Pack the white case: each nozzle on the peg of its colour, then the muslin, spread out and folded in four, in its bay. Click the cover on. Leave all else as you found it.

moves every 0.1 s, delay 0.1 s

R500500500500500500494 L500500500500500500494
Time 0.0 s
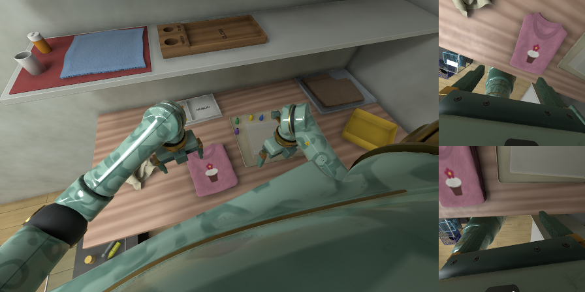C559 R549639321499600500590500543110e587606263 L472628311500600500590500543110e423590260 E474559

R502502502500497500500 L494503498500501500500
R505506506500491500487 L485508496500502500487
R508512512500485500500 L474514494500504500500
R511517518500479500487e494503504 L463521492500507500487
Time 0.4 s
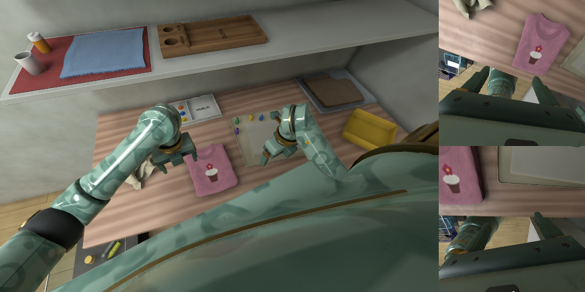C559 R550641323499600500586501551091e587606263 L468631310500600500591500541091e421591258 E474559

R513519521500474500500e489505504 L456525490500508500500
R515520521501473500487e486505504 L453526490500508500487
R515521521501473500500e485505505 L453526490500508500500
R515521521501473500487e485505508 L453526490500508500487
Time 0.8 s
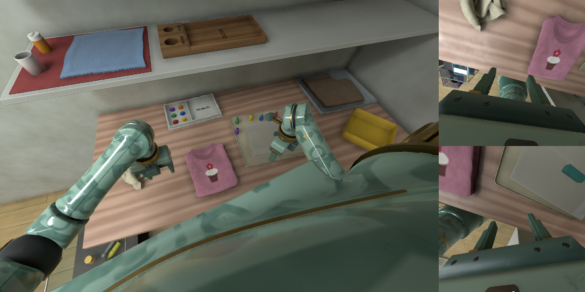C559 R556650332499600500561501579065e583607265 L449642306500600500595500531065e413595247 E474559

R516521522501472499500e485505511 L453526490500508500500
R516521522500472499488e485504513 L453526490500508501488
R515521522500472499500e485503514 L454526489501508501500
R514520521501474500495e485502515 L455524490501508500494
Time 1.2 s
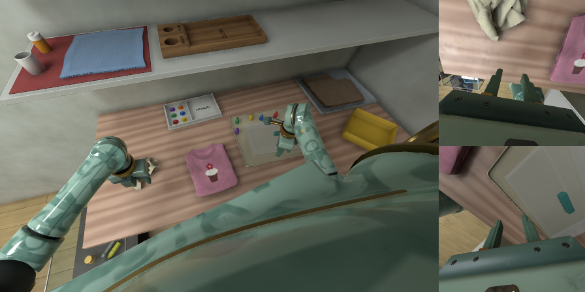C559 R563659341500600499524501597040e577609270 L429653302500600499598500519040e404596236 E474559

R513517518501478500500e486501513 L462521491500507500500
R510512514501483499500e487501511 L472515494500505500500
R506507508501490499500e491501506 L484509496
Re496501502
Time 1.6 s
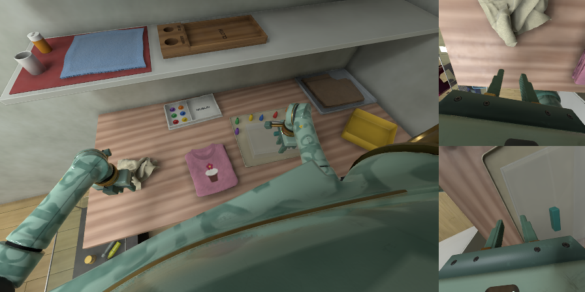C559 R567666348500600500495500600035e571610276 L415661299500600500599500510034e399594229 E474559

R501500500500499500500
L500499500
hold
R500499500
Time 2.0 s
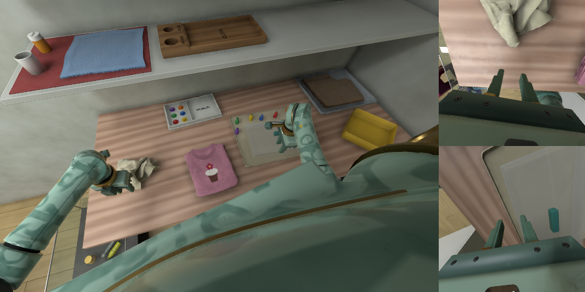C559 R568666349500600500493500600035e570610277 L414661299500600500599500510034e399594229 E474559

L501499500
Re502504499 Le498503500
Re504507499 Le497506500
Re505509500 Le496508500
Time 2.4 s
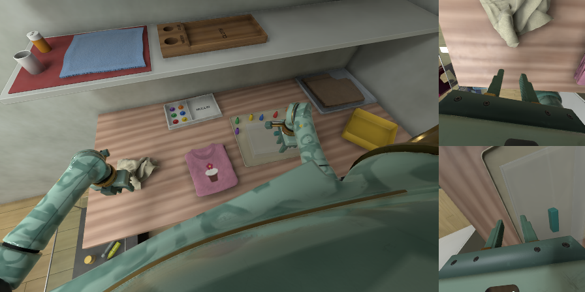C559 R568665348500600500493500600035e570609276 L414660299500600500599500510034e399594229 E474559

Re506509500 Le495508500
Re507511501 Le495509500
Re509512501 Le494511500
R500498500e510513502 L500499500e494512501
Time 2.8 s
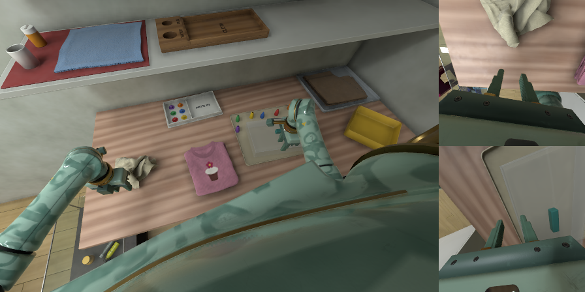C559 R568660348500600500493500600035e573608276 L414655298500600500599500510034e397592228 E474559

Re511514503 Le493513501
Re512515503 Le493513501
Re514515504 Le492514502
Re514515505 Le492514503
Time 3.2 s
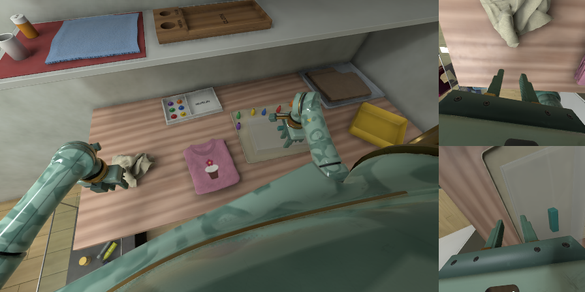C559 R568652347500600500493500600035e578607276 L415647298500600500599500511034e395590228 E474559

Re514514506 L500499499e491513503
Re514514506 Le491513504
Re515513507 Le491513504
Re515513507 Le491512505
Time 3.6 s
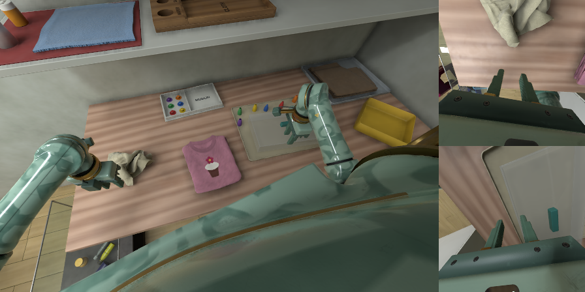C559 R569643346500600500493500600035e585604277 L415638296500600500599500511034e391587227 E474559

Re515512508 L501500500e491512505
Re514511508 Le491511506
Re514510509 Le491510506
Re514510509 Le490510506
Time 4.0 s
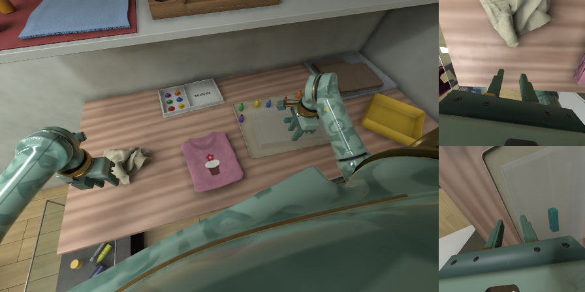C559 R570634344500600500493500600035e592600279 L416629295500600500599500511034e388583228 E474559

R500500500e514510509 L500500500500501500500e490510507
Re514509510 Le490509507
Re514508510 Le490508507
Re513508510 Le490508507
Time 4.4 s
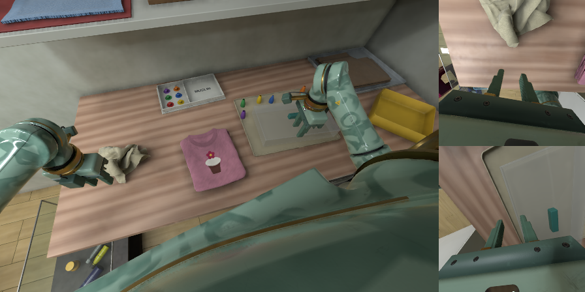C559 R571625342500600500493500600035e599595281 L417620292500600500600500510034e385578228 E474559

Re511507509 L500500499e491507507
Re509505507 Le493505506
R500500500e506503505 Le495503505
Re504503504 Le496503504
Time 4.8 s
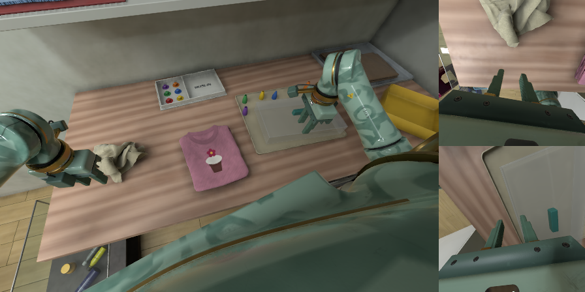C559 R572617340500600500493500600035e605591282 L418613290500600500600500510034e382573229 E474559

hold
R500501500e502502502 L500501500e498502502
Re502501501
hold
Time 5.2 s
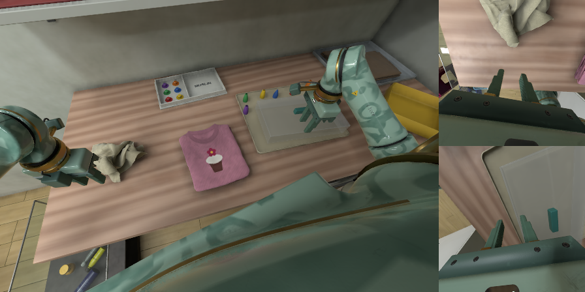C559 R572615339500600500493500600035e606589283 L418610290500600500600500510034e381572229 E474559

hold
hold
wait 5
R500499499 L500499500
Re503501503 Le497501503
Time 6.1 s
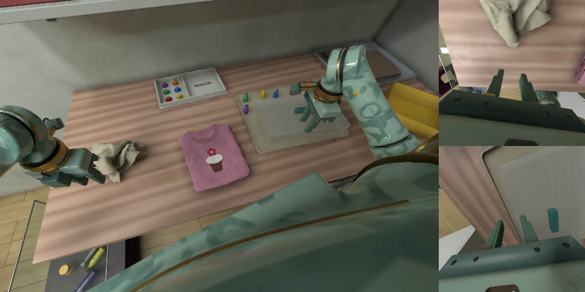C559 R572615339500600500493500600035e607589283 L418610290500600500600500510034e381572229 E474559

Re506502505 Le495502504
Re507503506 Le494503505
Re506502505 Le495503504
R500500500 L500500499
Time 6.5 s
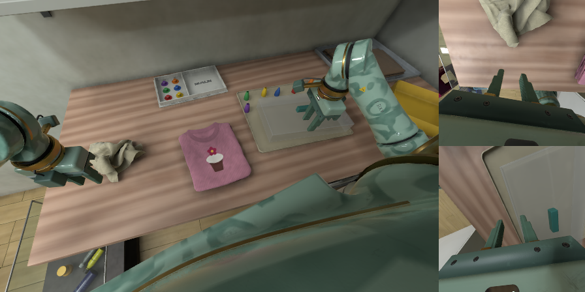C559 R573611338500600500493500600035e609586283 L419606288500600500600500510034e380568230 E474559

hold
hold
hold
hold
E492494
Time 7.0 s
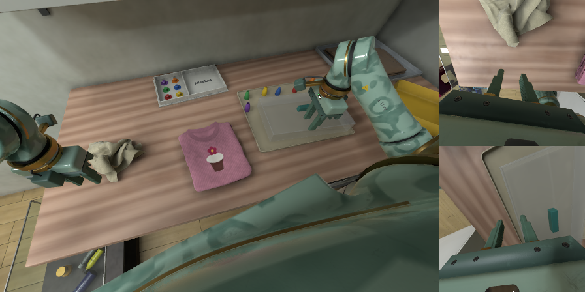C559 R573610338500600500493500600035e610585284 L419605288500600500600500510034e380568230 E474559

E469477
E436452
E403427
E379409
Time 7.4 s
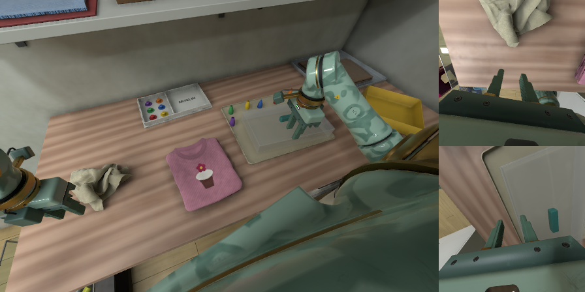C553 R556612346500600500478500597035e601587298 L412608273500600500597500525034e382570209 E465552

E370402
E376407
E399424
E435451
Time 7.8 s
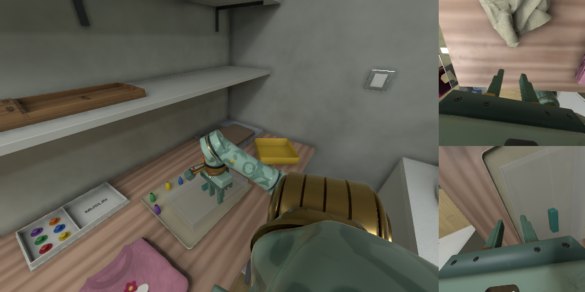C530 R490620354500600500431500572035e553595336 L403616217500600500570500571034e410578147 E435529

hold
hold
hold
hold
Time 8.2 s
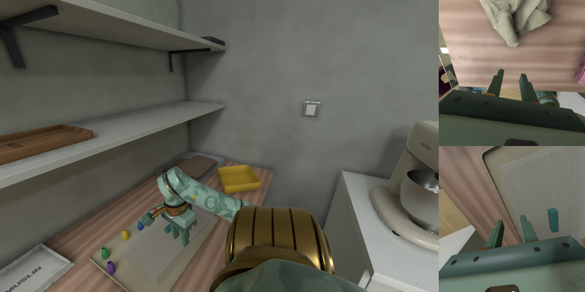C523 R469623350500600500420500560035e534598342 L406619201500600500558500582034e425581133 E425522

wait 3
R500500501501500500500
R500500505503499501500
R500499510506498501500
R499498517509496502500e503499501
